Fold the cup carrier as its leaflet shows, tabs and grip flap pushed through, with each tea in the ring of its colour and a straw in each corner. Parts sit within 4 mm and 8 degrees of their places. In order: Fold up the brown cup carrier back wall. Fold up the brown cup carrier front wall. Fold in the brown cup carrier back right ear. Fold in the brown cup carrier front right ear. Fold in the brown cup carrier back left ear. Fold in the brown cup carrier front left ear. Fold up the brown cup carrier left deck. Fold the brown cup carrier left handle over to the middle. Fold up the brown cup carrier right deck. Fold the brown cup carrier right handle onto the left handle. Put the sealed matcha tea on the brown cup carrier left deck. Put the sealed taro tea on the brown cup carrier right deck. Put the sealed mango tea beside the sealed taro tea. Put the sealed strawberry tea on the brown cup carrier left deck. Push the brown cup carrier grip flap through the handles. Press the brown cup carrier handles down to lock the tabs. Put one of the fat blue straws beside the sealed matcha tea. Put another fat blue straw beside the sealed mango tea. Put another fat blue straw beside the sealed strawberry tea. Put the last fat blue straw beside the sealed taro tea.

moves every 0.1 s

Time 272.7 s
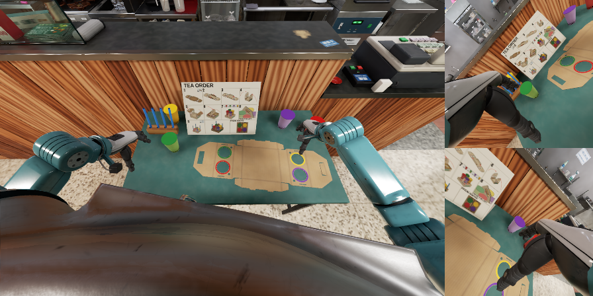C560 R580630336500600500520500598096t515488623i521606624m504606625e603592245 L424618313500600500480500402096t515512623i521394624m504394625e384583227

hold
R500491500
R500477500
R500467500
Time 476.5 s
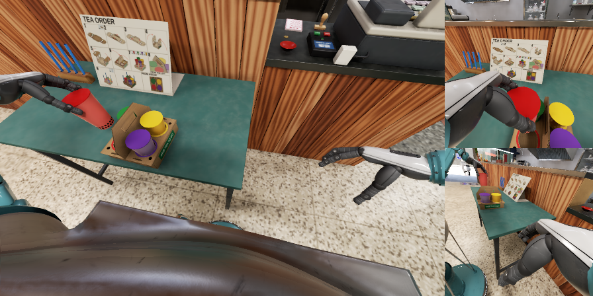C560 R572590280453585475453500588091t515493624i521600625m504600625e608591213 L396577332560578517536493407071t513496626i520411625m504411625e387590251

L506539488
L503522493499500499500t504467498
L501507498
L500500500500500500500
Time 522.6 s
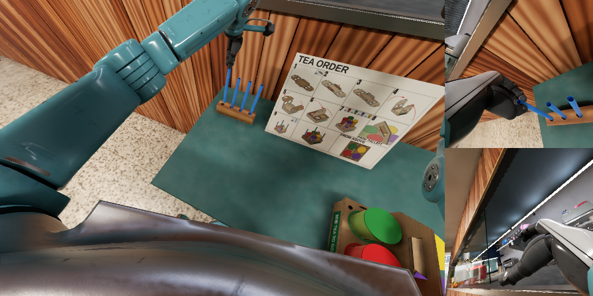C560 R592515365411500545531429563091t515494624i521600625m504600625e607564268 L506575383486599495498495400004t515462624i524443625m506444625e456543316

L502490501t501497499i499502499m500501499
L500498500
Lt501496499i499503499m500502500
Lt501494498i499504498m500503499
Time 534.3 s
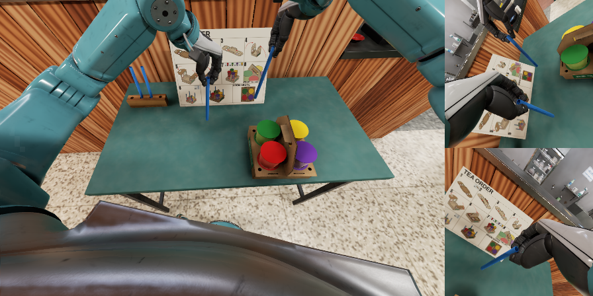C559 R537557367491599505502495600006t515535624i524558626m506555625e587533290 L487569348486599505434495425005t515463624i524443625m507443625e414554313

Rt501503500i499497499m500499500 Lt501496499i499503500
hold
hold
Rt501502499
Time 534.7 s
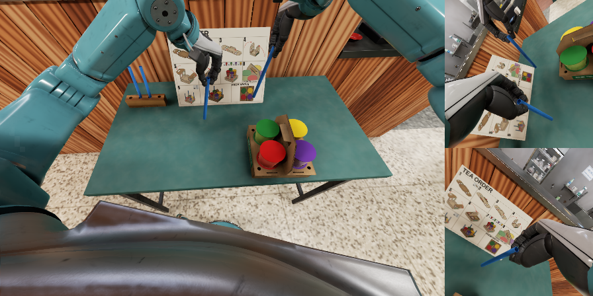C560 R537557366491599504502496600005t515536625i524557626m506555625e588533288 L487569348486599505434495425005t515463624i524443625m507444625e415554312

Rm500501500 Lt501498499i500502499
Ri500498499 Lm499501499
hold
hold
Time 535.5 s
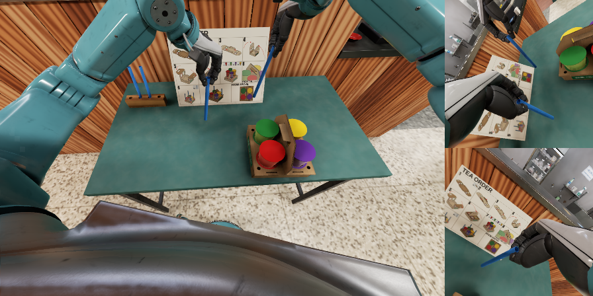C560 R537557367491599505502496600005t515536624i524558625m506555625e588533288 L487569348487599505434495425004t515462624i524443625m506444625e415554313

R504500519t501502500 L515506507495507490500t500496499i499503499
R506500530 L518509510493510487500t500498499m500502499
R507500536t501502500i500498500m500501500 L519508511493511486500m500501499
R506499535 L520508510492511486500t500498500
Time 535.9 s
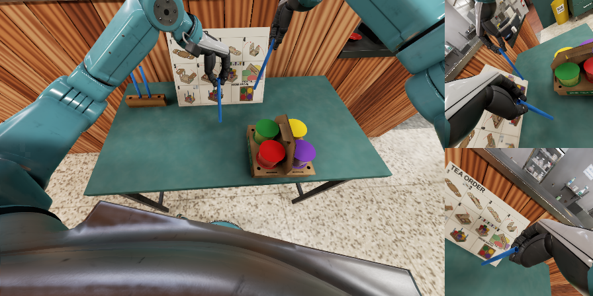C560 R540557380491600504502496600006t515536625i524558626m506555625e579531292 L496572352506600495423502436005t515463624i523443625m506444625e417559312

R505499529 L520508510492510486500
R504500518t500501499 L520509510493510486500t501496499
L519509510494510487500
L520509510493510486500t500497499i500502500m500501500
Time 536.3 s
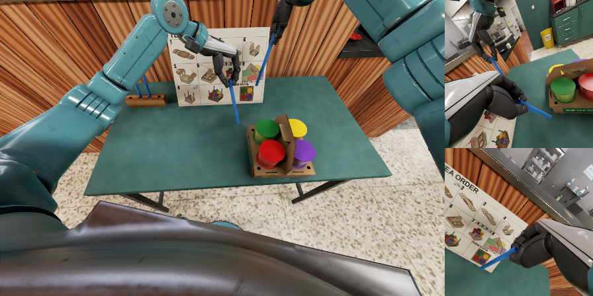C560 R541557386491599504502496600006t515535624i524557626m506555625e570528294 L505576356524596482416511447005t515463624i523443625m506444625e422564311

L520509509493509486500
L513506507496506491500
L505502503499502496500
Rt501502500 L501500500t501498500i500501499m500501500
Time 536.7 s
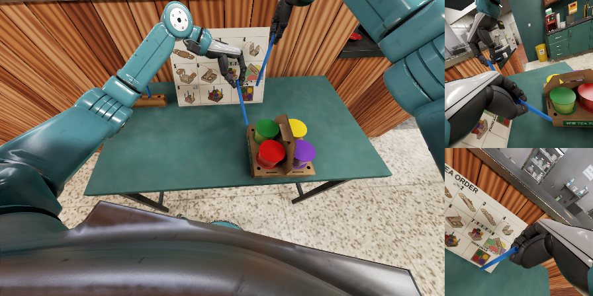C560 R541557386491599505502496600006t515535624i524557626m506555625e570529294 L510578358533591475414518453005t515463624i524443626m506444625e428566311

Lt501499500
hold
Lm501500500
Lt500499500
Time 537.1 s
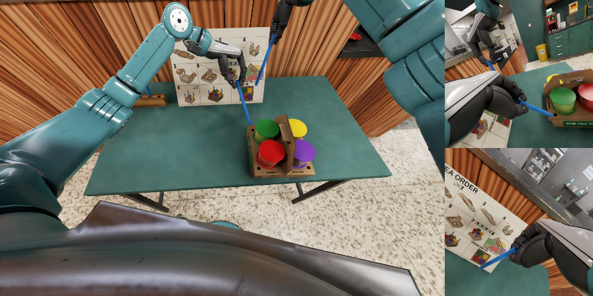C560 R541557386491599505502496600006t515535625i524557626m506555625e570529294 L510578357533591475414518453006t515464625i524443625m506443626e428566311

hold
Li499500500
hold
L502500499500501501500t500499499
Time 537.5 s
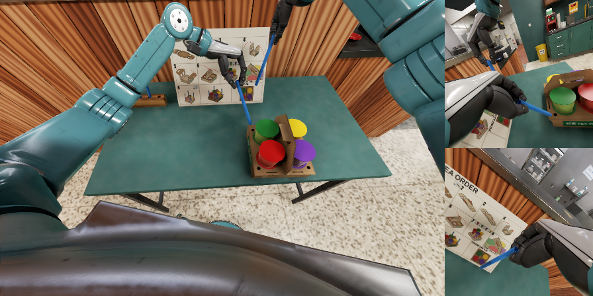C560 R541557386491599505502496600006t515535625i524557626m506555625e570529294 L510578357533591475414518453006t515464625i524442625m507443626e428566311

L508502496499501502500i500501500
L513503493499501503500
L515503492499501503500t500498500
L513503493500501503500t500496499i500502499m499501499
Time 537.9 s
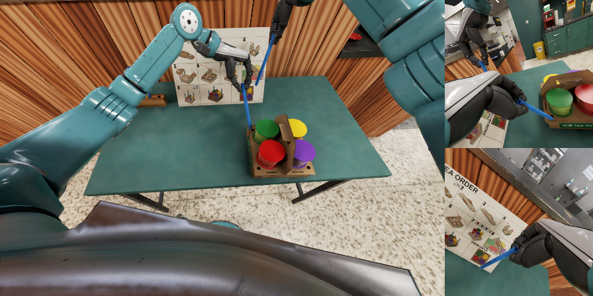C560 R541557386491599505503496600006t515535625i524557626m506555625e570529294 L515579355528592473412514454006t515464624i524442625m507443626e431566312

L506505497
L500505500t500498499
L498505502t500497499
L498504502
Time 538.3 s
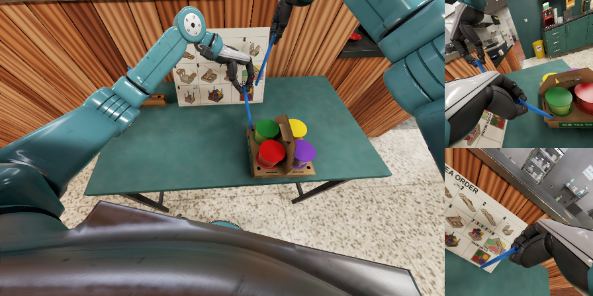C560 R541557386491599505502496600006t515535625i524557626m506555625e570529294 L516581354528592474412513454005t515463624i524443625m506444625e432566312

L499504501t500495499i499502500m500502500
L500503500500500501500t501494498i499503499m500503499
L502500498502500502500
L506497495505500505500t501496499m500502499
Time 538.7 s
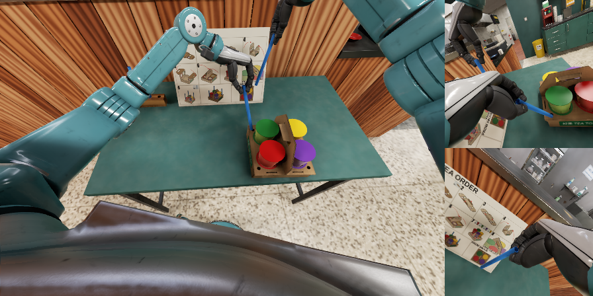C560 R541557386491599505502496600006t515535625i524557626m506555625e570529294 L516581354526594476412512454004t515462624i524443625m506444625e432566312

L511495490508500508500
L515494486509500510500t501495498
L516495484510500510500
L517497484510500510500
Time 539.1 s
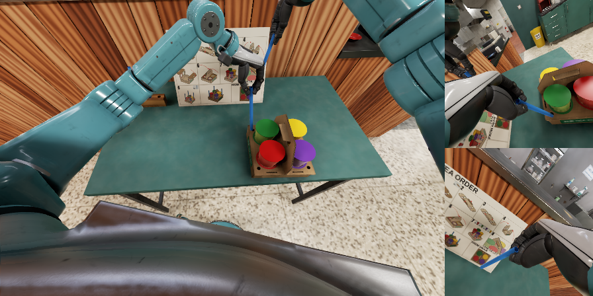C560 R541557386491599505502496600006t515535625i524557626m506555625e570529294 L522579349512599489411506456004t515462623i524443625m506444625e435563314

L517499483510500511500t501493498i499504499m500503499
L517501483510500511500t501491498i499505499m500504499
L516502485509500510500t501490497m500504498
L513505488506500507500t501491497
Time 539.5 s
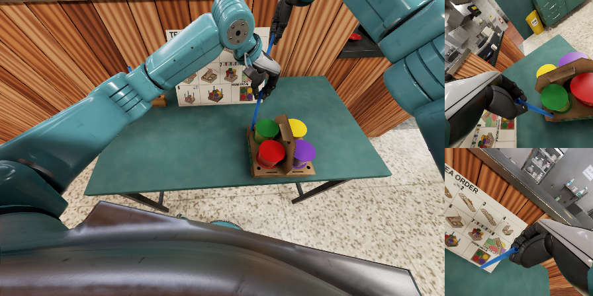C560 R541557386491599505502496600006t515535625i524557626m506555625e570529294 L527578344499600502410500456003t515462624i524443625m506445625e442559315

L507508493t500493498i499504499m500503499
L501509498500500502500t500495499i499503499m500502500
Lt500496499m500501500
Lt500497499i500503499m500499500
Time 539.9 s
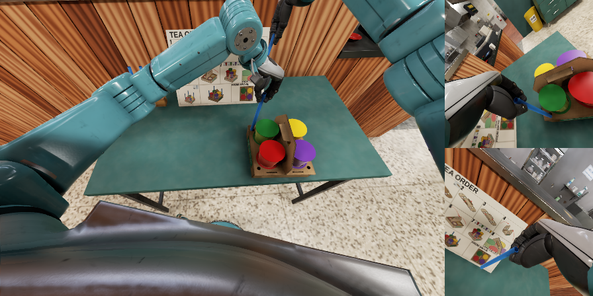C560 R541557386491599505502496600006t515535625i524557626m506555625e570529294 L529580342495600504410498456003t515462624i524443625m506445625e444559315

Lt500498499i500502499
Lt500499500
R500500501 L498500502499500499500
L494493506496500496500t501496499i499504499
L489488510493500493500i499503499
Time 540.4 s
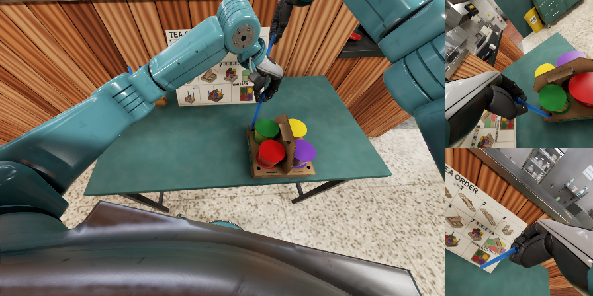C560 R541557386491599505503496600006t515535625i524557626m506555625e570528294 L528579342498600502410499456004t515463624i524443625m506445624e443559315

L482491516491500491500t501496499
L477498519489500489500t501498499
L473504522488500487500
L472508523488500486500
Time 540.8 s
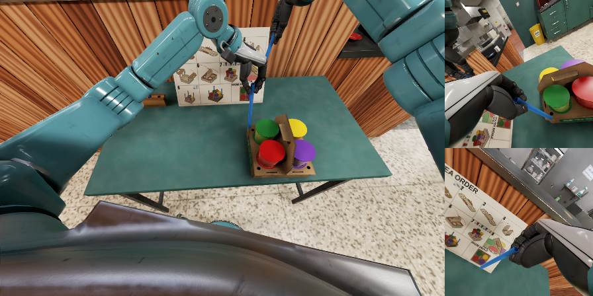C560 R541557386491599505502496600006t515535625i524557626m506555625e570528294 L520577350513598487411506456004t515463624i524443625m506444625e435562314

L472509523488500487500t501497499
L477507518490500490500t501494499i499505499m500501500
L487504510494500494500t501493498
Li499505498
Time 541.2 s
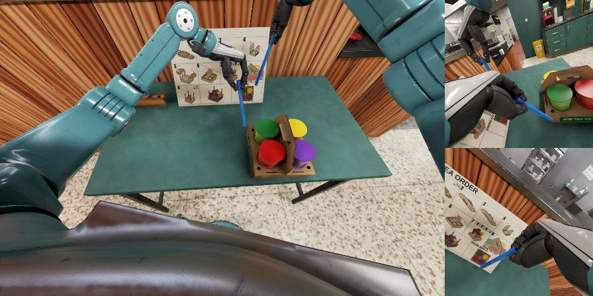C560 R541557386491599505502496600006t515535625i524557626m506555625e570528294 L511580356527593474412513454003t515462624i524443625m506445625e430566312

Lt501496499i499504498
Lt501499500i499503499m501500500
hold
hold
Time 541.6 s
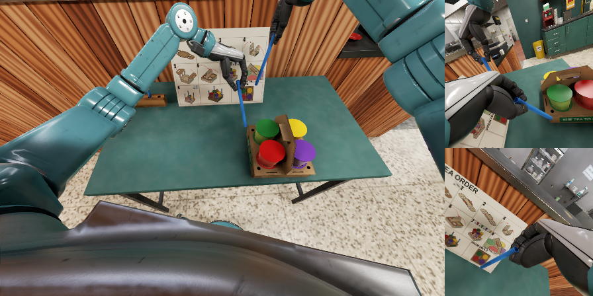C560 R541557386491599505502496600006t515535625i524557626m506555625e570528294 L511580356528592473412513454004t515462624i524443625m506444625e430566312

L506502497501499498500i499502499
L511503493501498496500t501499500e497507496
L513504492501498494500
L512505493500498494500i500501500m500499501
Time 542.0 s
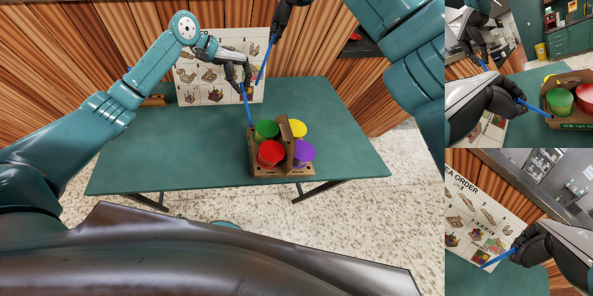C560 R541557386491599505502496600006t515535625i524557626m506555625e570528294 L515581354533591475414518453005t515463624i524443625m507445625e429568311

L507506496500499496500t500499500
L502506499
L499505501
L498504502
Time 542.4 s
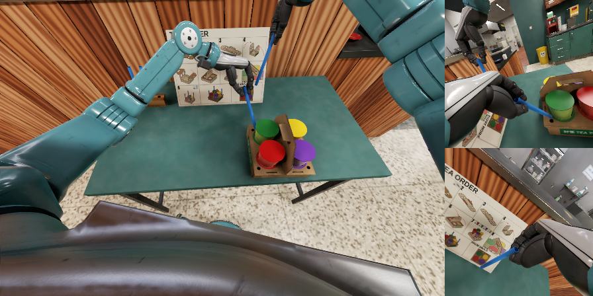C560 R541557386491599505502496600006t515535625i524557626m506555625e570528294 L517583353536590475415521452005t515463625i524442626m507444626e429571309

L498503502
hold
L501500499502500502500
L503498496504500504500
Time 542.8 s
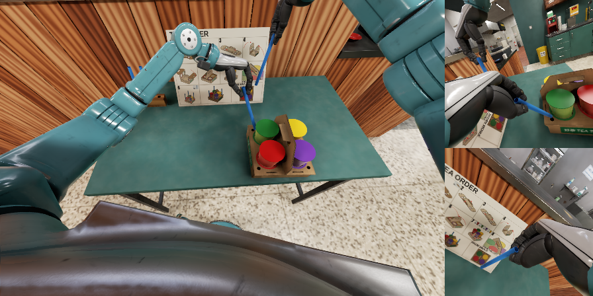C560 R541557386491599505502496600006t515535625i524557626m506555625e570528294 L516584354536590476415521452005t515463625i524442626m507444626e429571309

L508495492507500507500
L513494488509500509500
L516495485510500510500
L516497484510500511500
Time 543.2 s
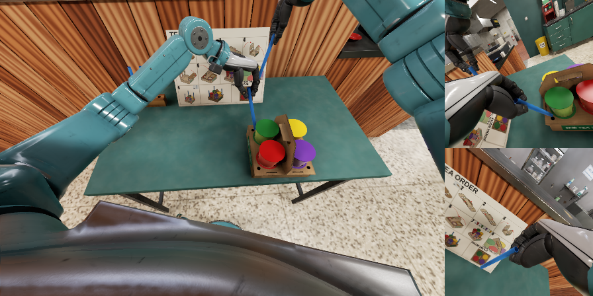C560 R541557386491599505502496600006t515535625i524557626m506555625e570528294 L520582351526595486413517454005t515463625i524442626m507444626e431568311

L516498484510500511500
L516500484510500511500
L516500486509500509500m500501499
L514501488507500508500
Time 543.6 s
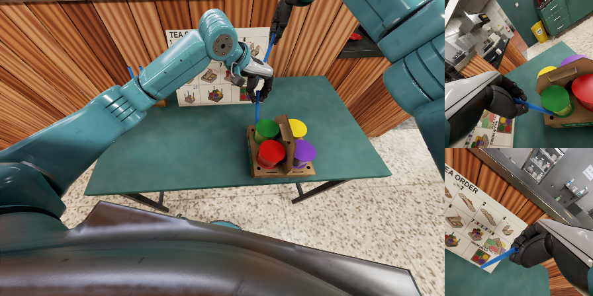C560 R541557386491599505502496600006t515535625i524557626m506555625e570528294 L526582344511599501411510456006t515463625i524442626m507443626e437565313

L508504492504500505500
L503506496
hold
hold
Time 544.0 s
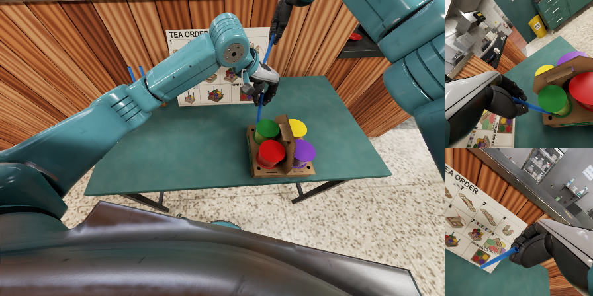C560 R541557386491599505502496600006t515535625i524557626m506555625e570528294 L529583342505600506410507456006t515464625i524443626m507444625e440564313

hold
L497494504498500497500
L492487508495500495500
L485488513492501493500
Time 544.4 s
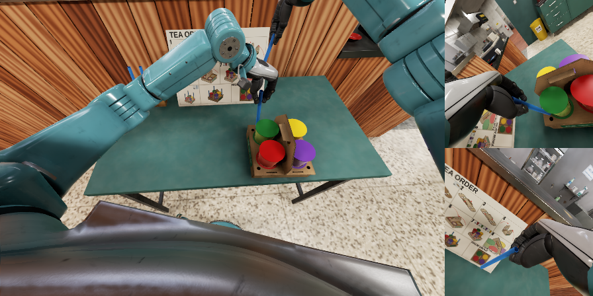C560 R541557386491599505502496600006t515535625i524557626m506555625e570528294 L527581343508600502411509456006t515464625i524443626m507444625e438564313

L479493518489501492500
L474499522487500491500
L471502524486500491500
L471504524487501491500
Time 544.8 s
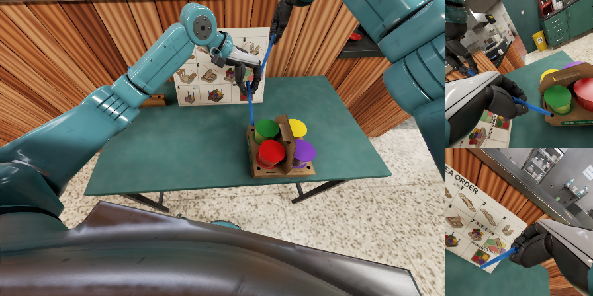C560 R541557386491599505502496600006t515535625i524557626m506555625e570529294 L518579351521597484412512455006t515464625i524443626m507444625e432565312

L475504521488501492500
L485503512
L495501504498500499500
hold
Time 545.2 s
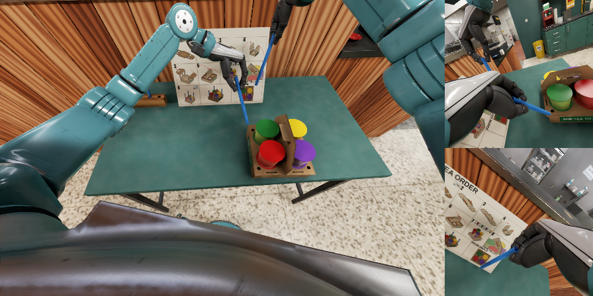C560 R541557386491599505503496600006t515535625i524557626m506555625e570529294 L511580356528592474412513454006t515464625i524443626m507444625e430566312

hold
hold
L506502497500500501500
L512504494499501501500
L515504492499501501500
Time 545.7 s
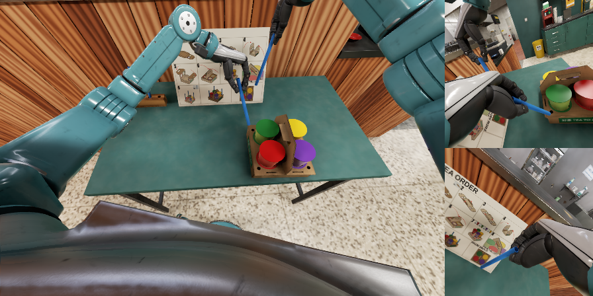C560 R541557386491599505502496600006t515535625i524557626m506555625e570528294 L513581355527593473412512455006t515464625i524443626m507444625e431566312

L515504493
L509504496500500501500
L502505500
L498505502
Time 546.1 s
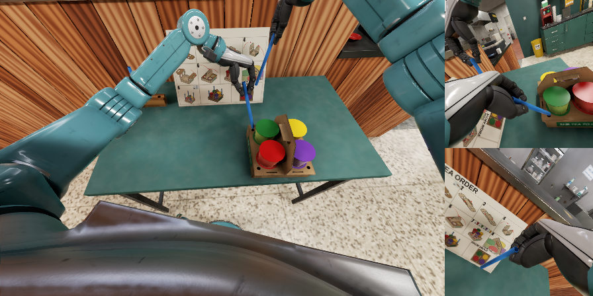C560 R541557386491599505502496600006t515535625i524557626m506555625e570528294 L517583353525593472411511455006t515464625i524443626m507444625e434566312

L498505501
L498503501
hold
L501499500501500502500
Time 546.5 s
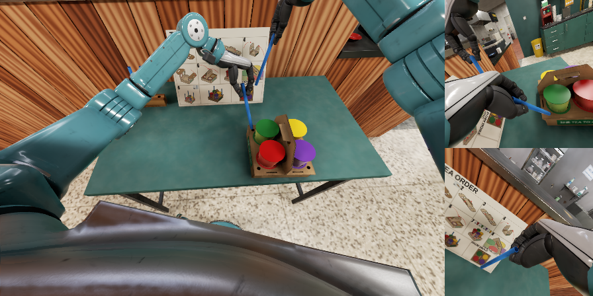C560 R541557386491599505502496600006t515535625i524557626m506555625e570528294 L516584354525593472411511455006t515464625i524443626m507444625e433567312

L504498497504500504500
L509495492507500507500
L512494487509500509500
L515495485510500510500
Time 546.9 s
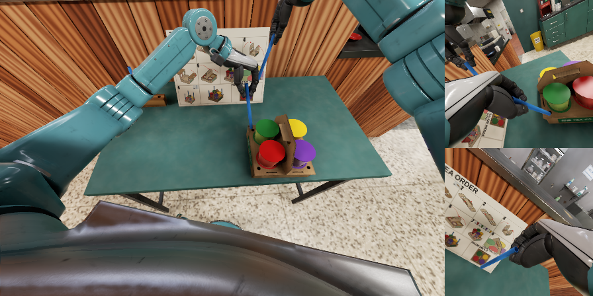C560 R541557386491599505502496600006t515535625i524557626m506555625e570528294 L519583351516597481411506456006t515464625i524443626m507444625e435565313

L516496485510500511500
L516498485510500511500e513487505
L517499484510500510500
L515500485509500509500
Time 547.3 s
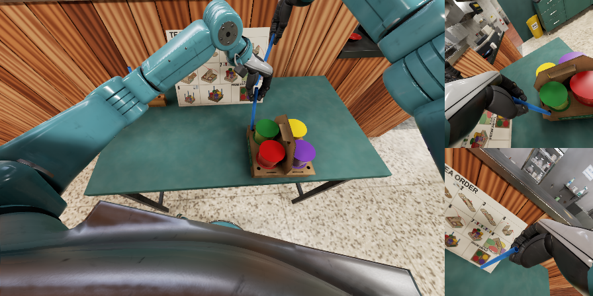C560 R541557386491599505503496600006t515535625i524557626m506555625e570528294 L525582345501600496410499456006t515464625i524443626m507444625e440560315

L513501487507501508500
L508503493504500505500
L504505497
L500504499
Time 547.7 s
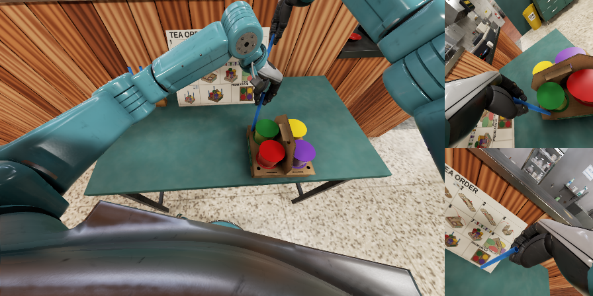C560 R541557386491599505502496600006t515535625i524557626m506555625e570529294 L529583342493600503411495456006t515464625i524443626m507444625e444559315

L500502499
hold
hold
L500508500
